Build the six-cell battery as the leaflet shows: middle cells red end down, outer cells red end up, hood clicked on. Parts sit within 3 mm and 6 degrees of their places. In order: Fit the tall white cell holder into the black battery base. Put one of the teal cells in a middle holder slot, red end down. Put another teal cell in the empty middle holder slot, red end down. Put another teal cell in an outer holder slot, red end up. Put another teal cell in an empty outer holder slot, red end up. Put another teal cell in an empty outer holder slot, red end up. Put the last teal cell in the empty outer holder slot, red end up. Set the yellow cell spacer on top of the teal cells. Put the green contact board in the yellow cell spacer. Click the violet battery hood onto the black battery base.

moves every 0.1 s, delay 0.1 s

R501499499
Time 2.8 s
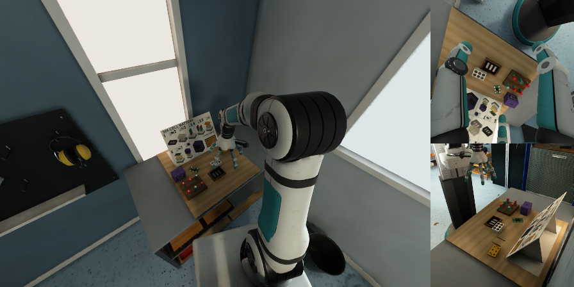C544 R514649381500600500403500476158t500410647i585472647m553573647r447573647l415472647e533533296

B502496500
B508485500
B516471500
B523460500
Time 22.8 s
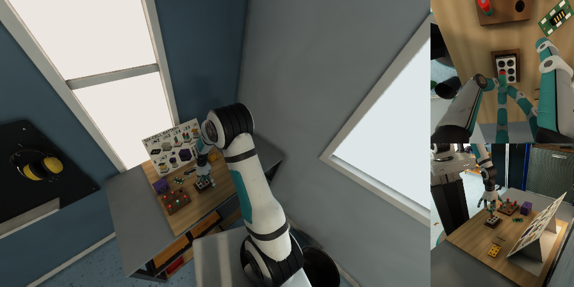C544 R481699378499600499539501592013t500486646i590471644m509512646r492512646l411471645e510554324

hold
hold
R501504499501500500500
R501510499502500499500
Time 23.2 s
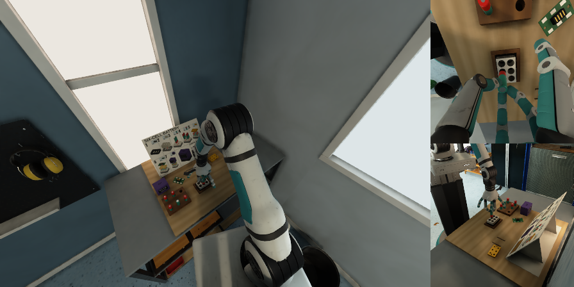C544 R481700378500600500539499592013t500486646i589471645m509512646r492512646l411471645e509554324

R501516498
R501518499
R502518499
R502515500
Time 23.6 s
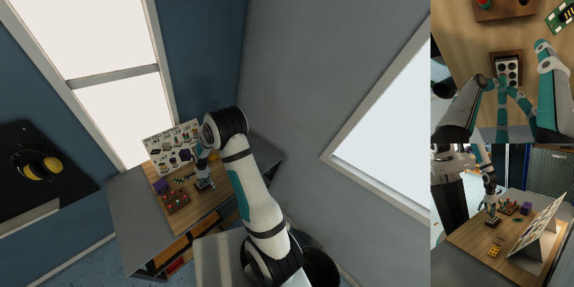C544 R481708377501600501539498592013t500486646i589471645m509512646r492512646l411471645e507559328

R501508500
hold
R501499499
hold
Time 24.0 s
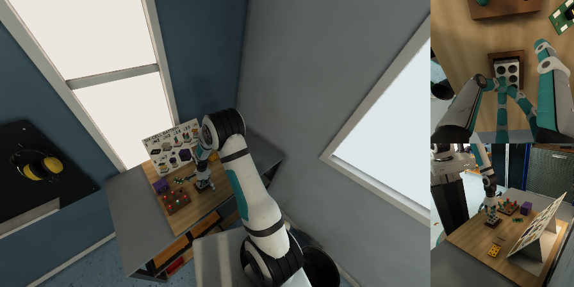C544 R481710378501600502539498592013t500486646i589471645m509512646r492512646l411471645e506561329

Rt500508496m496493496r504493496
R501499499500499500500t500503499m498498499r502498499
R501499499500497500500t500499500m500501500r500501500
Rm500501500r500501500
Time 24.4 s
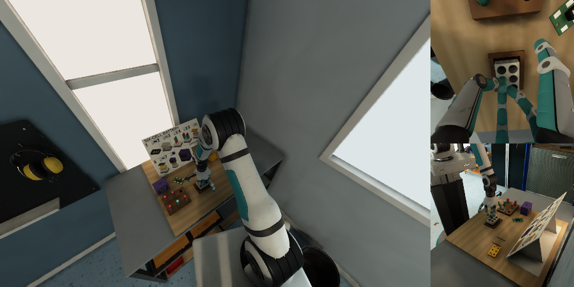C544 R481710377501600502537498593015t500485646i589471645m510513646r491512646l411471645e506561329

Rt500499499m501501499r500501499
Rr499501500
Rt500499500m501501500r499501500
Rt500499500r499501500
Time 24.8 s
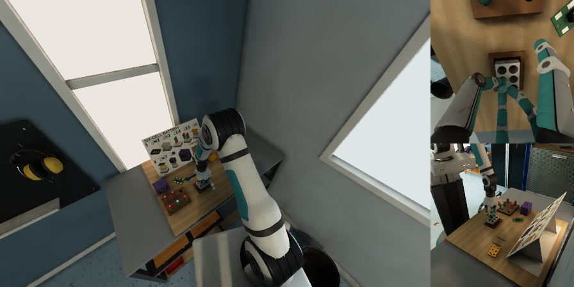C544 R481710377501600502537498593018t500484645i589471645m511514646r490513646l411471645e506561329

R501498500
R501493500
R500486498t500499500i508498496r499501500l492498496
R493479491i513496492l487496492
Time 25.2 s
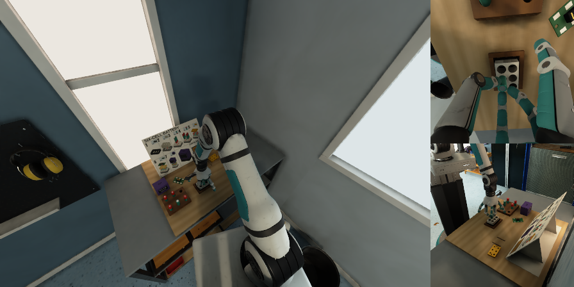C544 R481707377501600502537498593019t500483646i590470645m511515646r490514646l410470645e507559327

R484476484t500497501i518494488m501502501r498503501l484495489
R474482476499499501500t500495501i515495490m503504501r497504501l485495489
R468490470i510497492l489496491
R465496468i507498494m502503500l493498494
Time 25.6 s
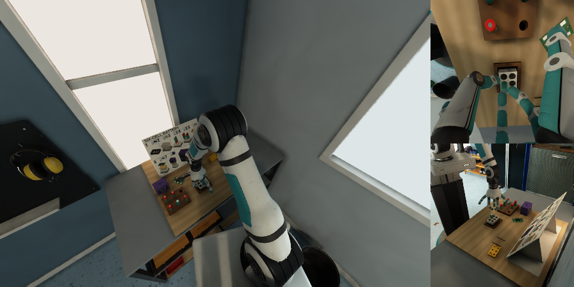C544 R470700368501600501536499593027t500478646i608465633m513517647r487518647l392465633e503553320

R465499468499499500500l496499496
R465501467l497499498
R465502468
R467503470499499501500
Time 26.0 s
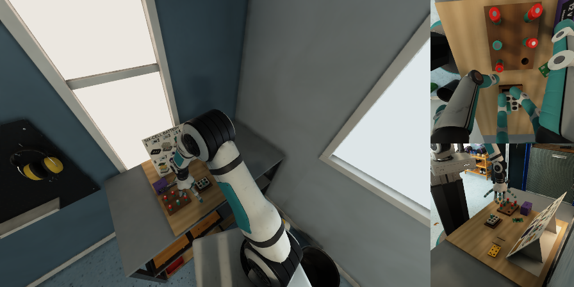C544 R454700354501600500535499594030t500477647i612464630m514519647r486518647l387463629e495554313

R472505473
R482506481
R491506490500500501500
R497504496
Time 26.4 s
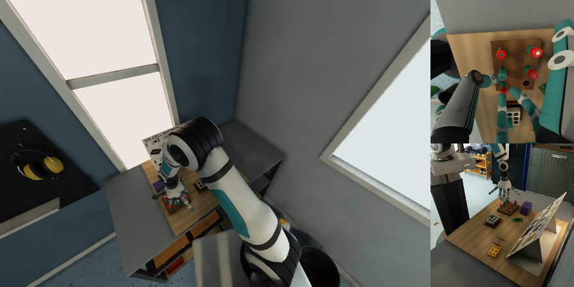C544 R445703346501600500534500594030t500477647i612464630m514519647r486518647l387463629e490556310

hold
hold
hold
hold
R501506499
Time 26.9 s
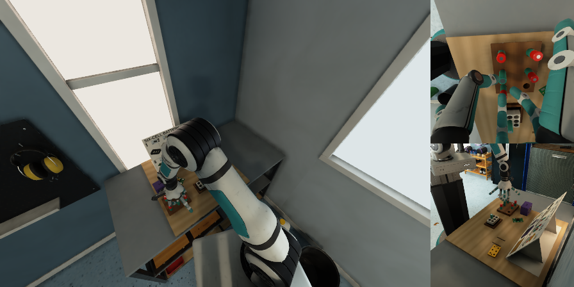C544 R445704345500600500534500594030t500477647i612464630m514519647r486518647l387463629e489556310

R501513499t500502500m499498500r501498500
R500515499t500505500m497495500r503496500
R501512499m496495500
R502506499t500505500m496495500r504495500
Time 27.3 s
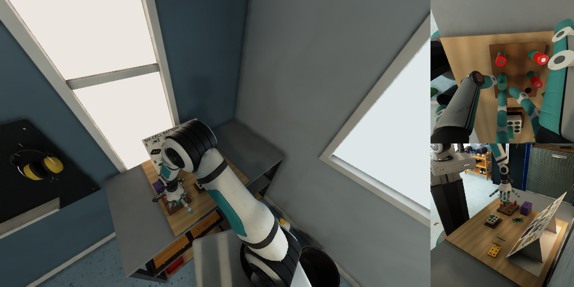C544 R445709345500600500534500594024t500480647i612464630m512516647r488516647l387463629e487559311

R502501499t500505500m496495500r504495500
R501499499t500505500
Rt500503498m498497498r502497498
Rt500507495i496501504m495494495r504495495l503501503
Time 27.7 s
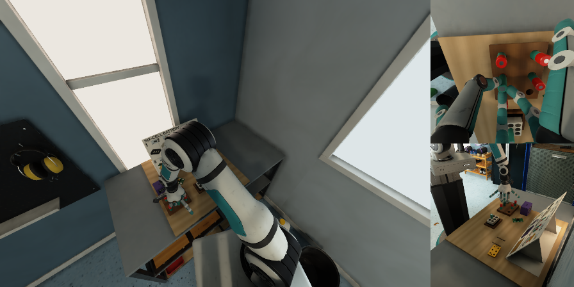C544 R445710345500600500534500594015t500484647i612464630m509513648r491512648l387463629e486560312

Rt500509494i494502505m494492494r505493495l506502506
R501498499t500508496m495494496r504495497l507502506
R501491499i494502505m496494496r504495497l507502506
R501482500i494502505l506502505
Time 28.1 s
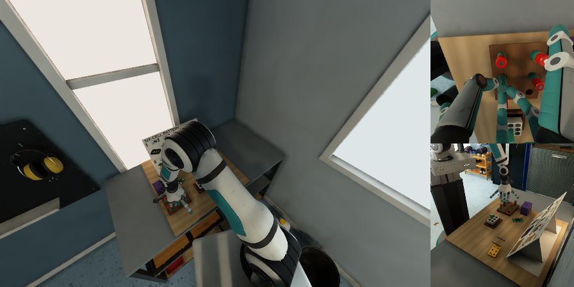C544 R445710345500600500534500594014t500485646i606465634m509512647r491512646l393465634e486560312

R503467501t500508496i494502504l506502505
R507456505i494502504
R517459517500501500500t500508495i494502504m495493495
R528470530500502500500t500509495i493502504m494492495r505494496
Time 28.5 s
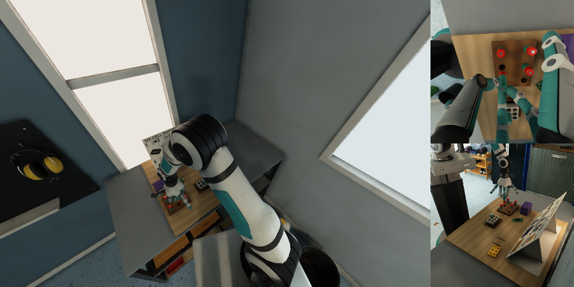C544 R447695347500600500534500594014t500485646i600468639m509512646r491512646l399467639e493552308

R534483538t500511494i493502504m494491494r505493495
R536492540500501500500t500511494r506492495
R537497540500502500500t500509495i495502502m495492495r505494496
R538499540500502499500t500510494m494491494r505493495
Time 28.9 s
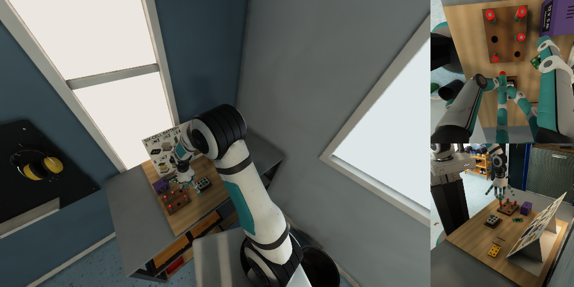C544 R461689364499600499536501593013t500485646i593470643m509512646r492512646l400467640e503548312

R537501539t500509495i497501502m494492495r504494496l501501501
R533503536501501500500t500510494m494491494r505493495
R524505525501501500500t500509495m494492495r504494496
R514506513t500510494m494491494r505493495
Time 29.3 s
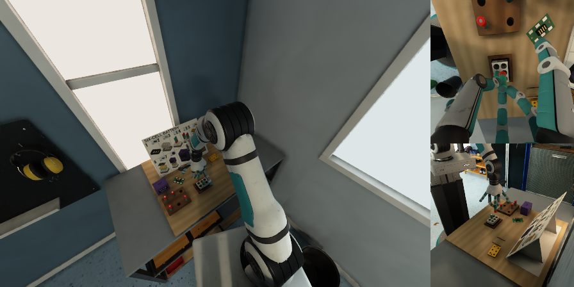C544 R476691381499600499539501592013t500485646i590471645m509512646r492512646l400468640e510552322

R506504505t500509495m494492495r504494496
Rt500507496i500500499m496493496r503495497
Ri501500499
Ri500500499
hold
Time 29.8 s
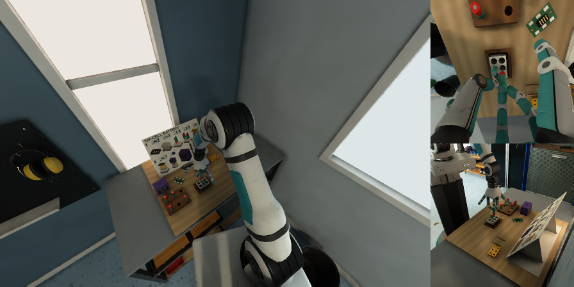C544 R477692383500600500539500592014t500485646i589471645m509512646r491512646l401468640e510553323

hold
R500507499
R500516499499501501500
R500521499
R501521500
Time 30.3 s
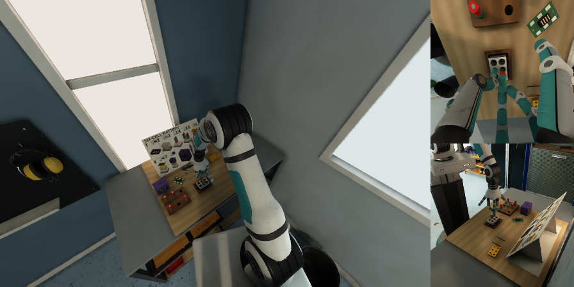C544 R477697382499600499539501592014t500485646i589471645m509512646r491512646l401468640e508556326

R501521499
R501520499
R501518499
R502515499
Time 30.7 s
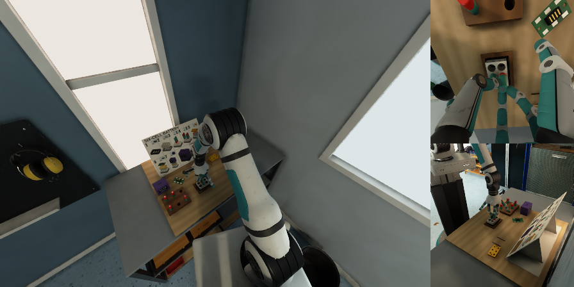C544 R477706382499600499539502592014t500485646i589471645m509512646r491512646l401468640e506562330

R501508499
R501502499t500508496m495494496r503496498
hold
hold
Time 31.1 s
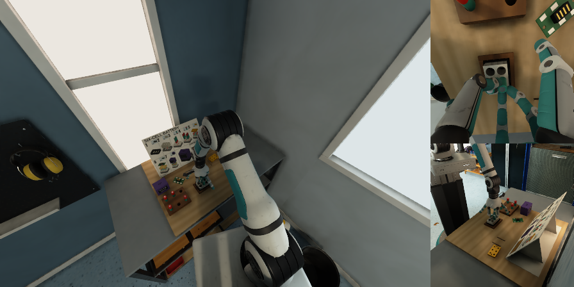C544 R477710382499600499539501592014t500485646i589471645m509512646r491512646l401468640e506564331

R501499500500498500500t500504498m498496498r502498499
R501499500500497500500t500499500m500499500r500500499
R501499499m501500500
Rt500499500m501501500r500501500
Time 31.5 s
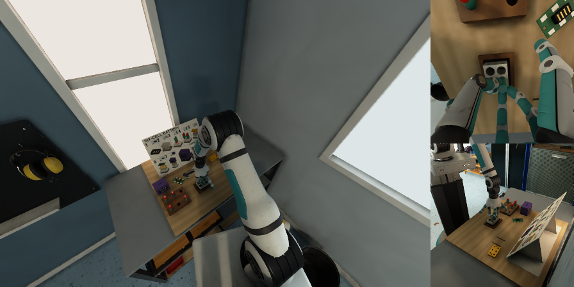C544 R477710382499600499537501593015t500485646i589471645m509513647r491512646l401468640e506564331

Rr499501500
Rt500499499i502499499m501502499r499502500l499500499
R501498499t500498500i503499499l498499499
R501493499m501501500
R500486498500499500500i510497495l494498496
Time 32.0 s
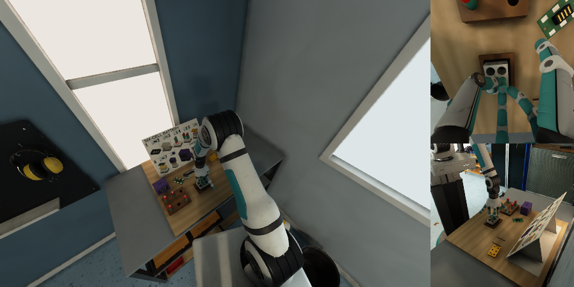C544 R477709382499600499537501593019t500482646i591470644m510515646r490514646l401468641e506563331

R495479491500496500500i515495491m501501501r499501501l491497492
R488476482500493500500t500497500i515495490m501502500r498503500l490497492
R480482472500491500500t500496500i512496491m502503500r497504500
R474491465500490500500i508498493m502503500r498503500l493498494
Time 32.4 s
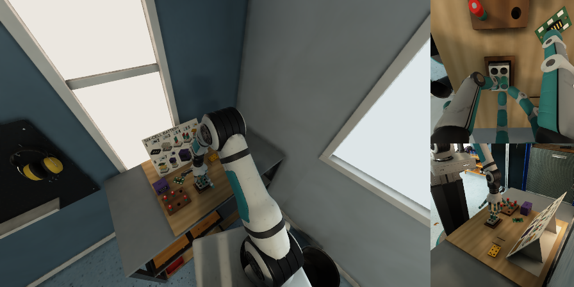C544 R474702378499600499532501595022t500481646i604466637m511516647r489515646l395466636e506558326

R472498462500490500500i505498495r498502501
R472501462500490500500i503499497l497499497
R474503464500491500500
R477505468500492501500
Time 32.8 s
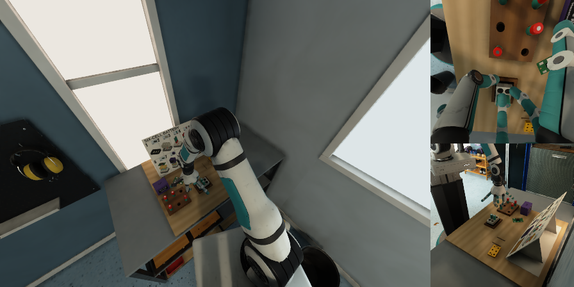C544 R460700361500600499515500599029t500478646i612464630m513518647r486518647l388464630e498554316

R485507478500494501500l498499498
R493507488500496500500
R498504495
Rl499500499
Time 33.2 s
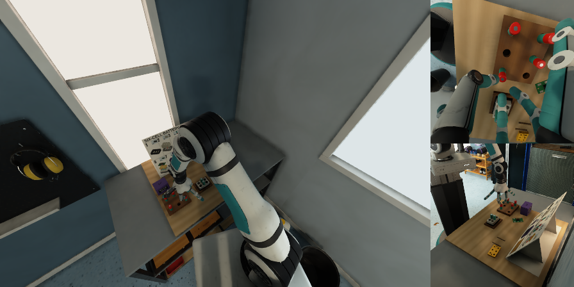C544 R455704353500600500507500600029t500478646i613463629m513518647r486518647l387464629e494555314

hold
hold
Rl499499499
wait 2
R501507499
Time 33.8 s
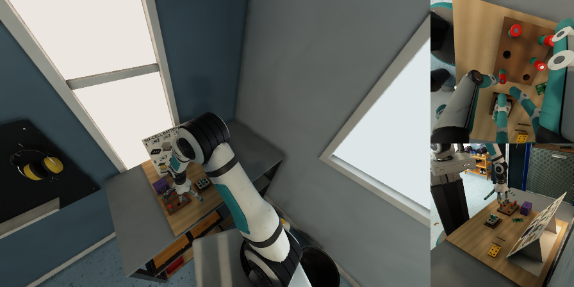C544 R454704353500600500507500600029t500478646i613463629m513518647r486518647l387463629e494555314

R501514499t500501501m499499500r502498500
R501515499t500504501m497496500r504496500
R501512499t500508500m497495500
R502507499t500506500m497496500r504495500
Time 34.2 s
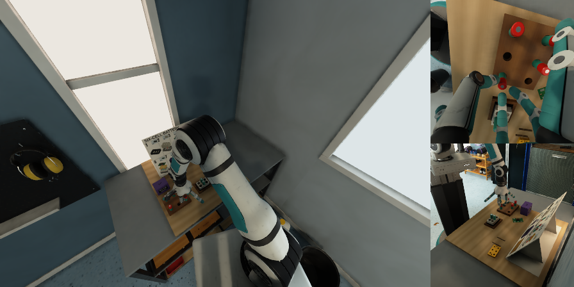C544 R454710352500600500507500600022t500481647i613463629m511516647r489516647l387463629e492559316

Rt500506500m497496500r503495500
Rt500502500r501497500
Rt500505497i499500501m497496497r502496497l501501501
Rt500510494i495502505m495493495r505493495l504502504
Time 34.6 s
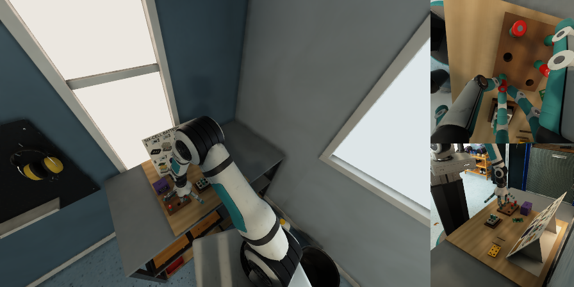C544 R454710353500600500507500600016t500485647i613463629m510513647r491513648l387463629e491560317

Rt500512492i494502505m494492493r507492493l507502506
R501498499t500512493i494502505m494492494r507492494
R501491499t500512493i494502505m494491494r507491494l506502505
R502482500i494502505l506502505
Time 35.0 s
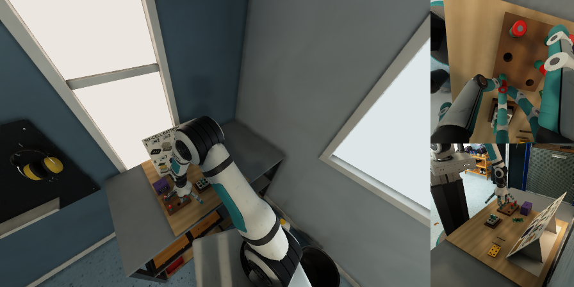C544 R455709352500600500507500600013t500486646i606466635m509513646r492512646l394465635e492559316

R507470505500499500500i494502505l506502505
R514463511i494502504l506502504
R525468522500498500500
R536479531500496500500
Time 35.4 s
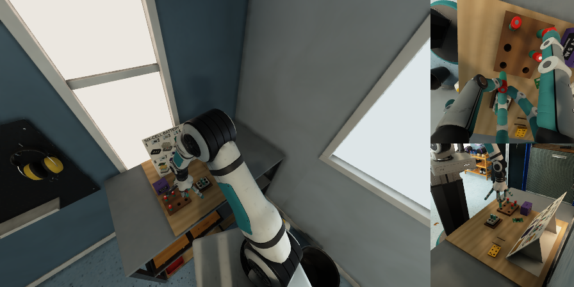C544 R460696358500600500505500600013t500486646i599468640m509513646r492512646l401468640e500551314

R541486537500496500500i496501502l503501502
R542489537500497500500i495502503l505502503
R541492535500497500500
R537494532500496500500i495501502l503501501
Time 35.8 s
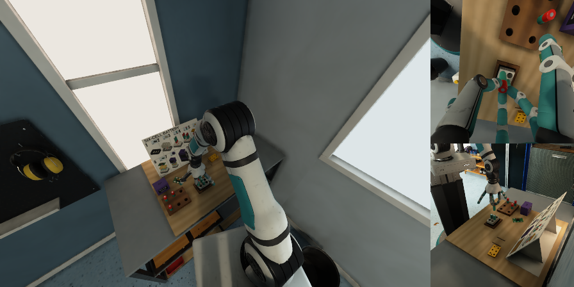C544 R476692372499600499500501600013t500486646i595469642m509513646r492512646l404469642e508549317

R527499523l502501501
R516503513501499499500i497501501l502501501
R507503505501499499500i498501501l504501502
hold
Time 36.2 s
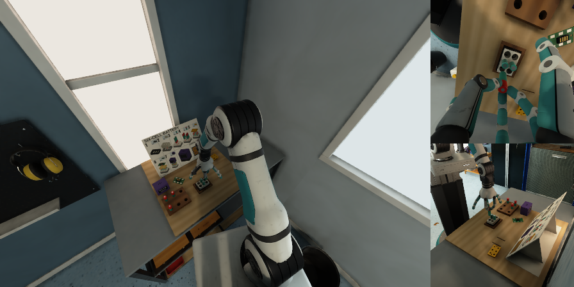C544 R485692381500600499496501600013t500486646i591470644m509513646r492512646l408470644e514551322

hold
hold
hold
R501508499
R501516498500500499500
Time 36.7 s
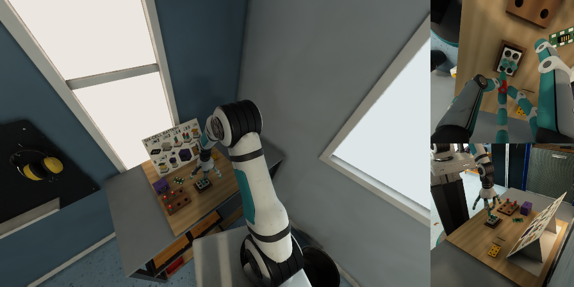C544 R485692381500600500496500600013t500486646i590471645m509513646r492512646l410471645e514551323

R501521499
R501521499
R501521499
R501520499
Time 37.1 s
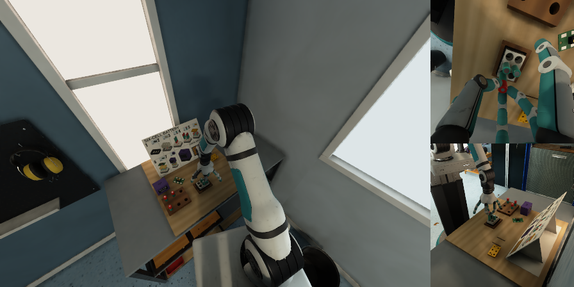C544 R485703381501600499496501600013t500486646i590471645m509513646r492512646l410471645e511557328

R501518499
R501515499
R501508499
R501502499
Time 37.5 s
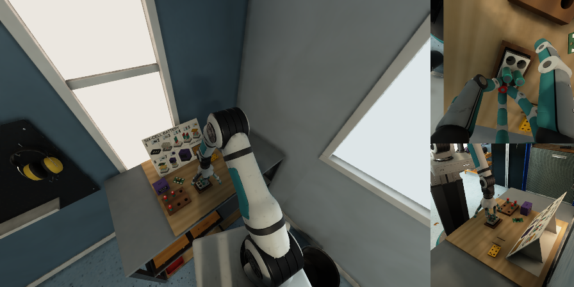C544 R485710381501600499496501600013t500486646i590471645m509513646r492512646l410471645e509561331

hold
hold
R501499500500499500500t500506497m497495498r503496498
R501499500500497500500t500499500m500499500r500499500
Rm500501500r500501500
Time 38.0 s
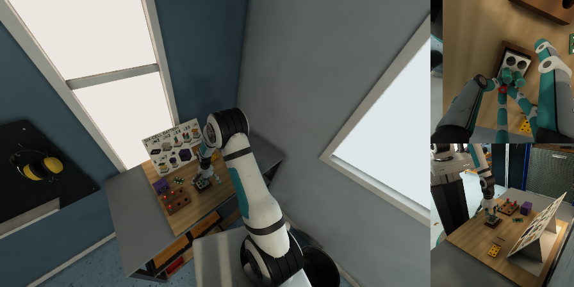C544 R485710381501600500494501600015t500486646i590471645m510513646r491512646l410471645e509562331

Rm500501500r500501500
Rt500500499m501501499r500501499
Rt500499499m501501499r499501499
R501498499t500498500m501501500r499502500
R501492499m501501500r499501500
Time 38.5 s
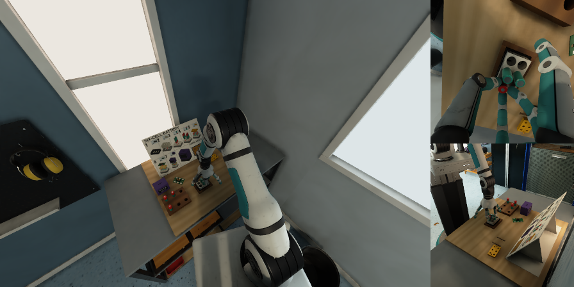C544 R485710381501600500494501600018t500483646i590471645m511515645r490514646l410471645e509561331

R499484498t500497500i504499498m501502500r498502500l496499498
R488478494500501500500t500495500i513496493m503504500r497504500l487496492
R474476488500502500500i516495490m502503501l482494489
R461483483500502500500t500497501i515495490r498503501l483495488
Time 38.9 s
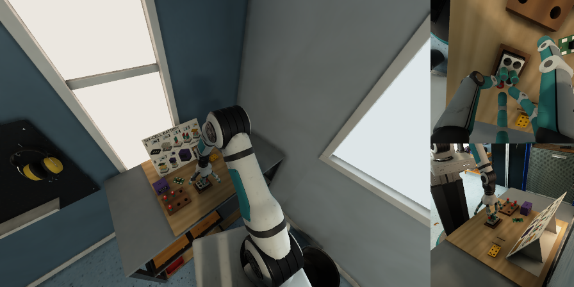C544 R479702379501600500495500600026t500479646i600468640m513518646r488517646l400468639e508556326

R455491480500502501500t500498501i511496491l489496491
R452497479500503501500i508497493l494498494
R452500479500503501500i505498495l496499496
R452501478500502501500i503499497l497499498
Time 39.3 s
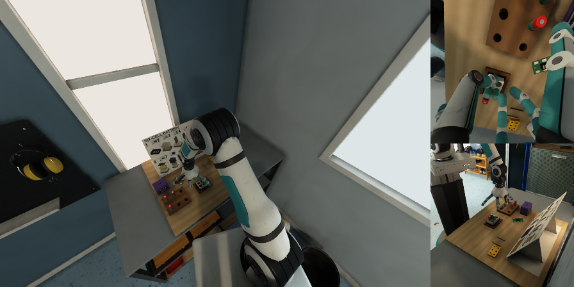C544 R459700370501600500499500600030t500477647i611464631m513518647r487519647l389464630e498557320

R453501479500502501500
R455502480499502501500
R459504482499502501500i501500500
R471506487500502501500
